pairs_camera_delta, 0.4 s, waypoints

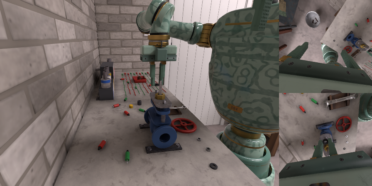R 60 -39 506, 0 94 35, 99 -5 15, 18. L 198 -81 155, 0 94 35, -48 -31 82, 110. Base. Camera 334, 0 -94 -35

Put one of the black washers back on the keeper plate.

R: position x=+0 y=+20 z=+8 grip=-10 | L: position x=+0 y=+0 z=+0 | base forward=+0 left=+0 turn_left=+0.0
